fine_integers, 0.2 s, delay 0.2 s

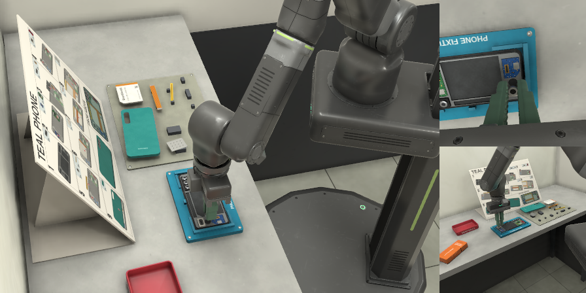R 360 395 43, -2 4 -100, -39 92 5, 11. Camera 285 1229 1060, 6 -71 -71, -99 -14 6
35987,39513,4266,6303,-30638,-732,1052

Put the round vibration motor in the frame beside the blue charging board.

36028,39584,3047,6577,-30580,-819,787
